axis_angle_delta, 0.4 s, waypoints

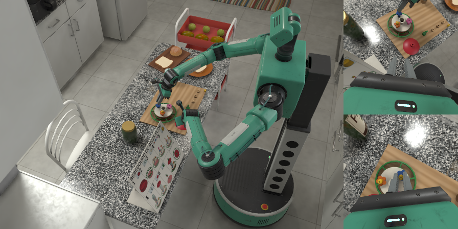R 711 -18 104, 36 22 -91, 53 -84 1, 13. L 510 183 200, 35 -45 -82, -79 -62 1, 22. Base. Camera 212 1365 1647, 19 -63 -75, -96 -27 -1

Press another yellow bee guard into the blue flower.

right position: 0.4 0.2 -0.8; rotation: 0.11 -0.39 -0.91 0.6; gripper: 0.4
left position: 0.0 0.0 0.0; rotation: -0.23 0.08 0.97 0.3
base: 0.0 -0.1 0.0
